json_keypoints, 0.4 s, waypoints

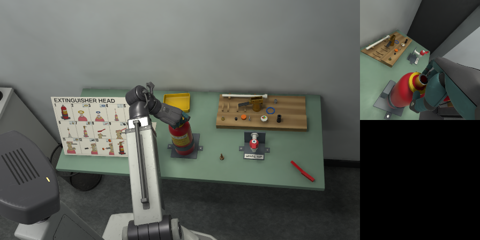R 534 83 224, 8 0 -100, 4 -100 0, 23, tips 16 18 107, 16 80 105, 7 32 72, -8 29 67, -17 31 59. Base. Camera -228 -378 1557, 48 28 -83, 29 -95 -15
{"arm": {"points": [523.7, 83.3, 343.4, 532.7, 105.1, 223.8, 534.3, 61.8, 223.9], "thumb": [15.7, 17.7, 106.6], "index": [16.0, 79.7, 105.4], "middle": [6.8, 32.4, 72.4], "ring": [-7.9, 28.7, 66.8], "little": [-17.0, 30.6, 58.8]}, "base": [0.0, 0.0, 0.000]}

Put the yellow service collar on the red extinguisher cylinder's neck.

{"arm": {"points": [524.7, 83.1, 342.4, 533.5, 107.0, 222.8, 535.3, 59.8, 222.8], "thumb": [15.7, 14.4, 107.7], "index": [16.0, 81.7, 108.4], "middle": [6.7, 32.3, 73.1], "little": [-16.0, 30.7, 59.9]}, "base": [0.1, 0.0, 0.000]}
